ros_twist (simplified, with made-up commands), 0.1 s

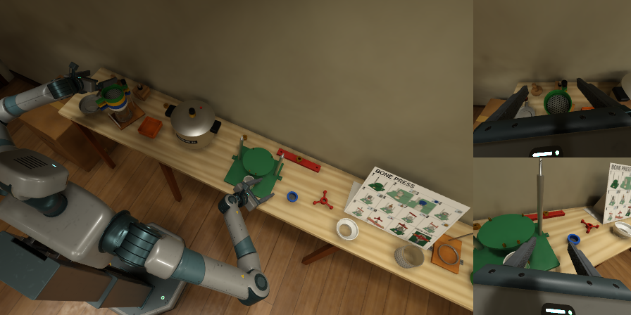R 582 -490 110, 76 -41 -51, -48 -88 -1, 83. L 642 423 344, 81 14 -57, 17 -98 0, 128. Base. Camera 40 -532 1411, 43 16 -89, 44 -90 5

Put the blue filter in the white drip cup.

right_twist: {linear: {x: 0.037, y: -0.225, z: 0.003}, angular: {x: -0.06, y: 0.00, z: -0.34}}
right_gripper: {position: 0.083}
left_twist: {linear: {x: 0.000, y: 0.000, z: 0.000}, angular: {x: 0.00, y: 0.00, z: 0.00}}
left_gripper: {position: 0.128}
cmd_vel: {linear: {x: 0.000, y: 0.000}, angular: {z: 0.00}}
